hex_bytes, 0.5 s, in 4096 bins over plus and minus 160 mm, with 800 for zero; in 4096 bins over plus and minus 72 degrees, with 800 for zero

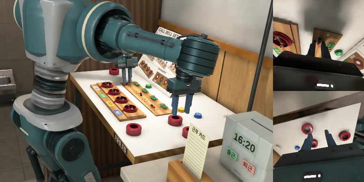R 188 458 983, 0 100 0, -91 0 -42, 42. L -11 546 1499, 11 97 -24, 91 0 42, 18. Base. Camera 575, 3 37 93, 100 -7 0

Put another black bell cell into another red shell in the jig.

8008008008008008009E88198068557F87FA803FEF800800800
